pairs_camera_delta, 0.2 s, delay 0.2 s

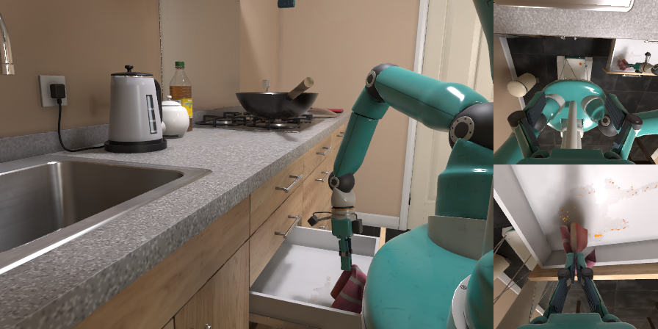R 278 278 1058, 6 100 1, 52 -4 85, 2. L 41 -227 527, 0 98 21, 36 -19 91, 96. Camera 1103, 0 -98 -21

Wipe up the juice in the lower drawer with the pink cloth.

R: position x=+13 y=+16 z=+27 rotation rx=+0.9 ry=-0.1 rz=+0.6 grip=-2 | L: position x=+0 y=+0 z=+0
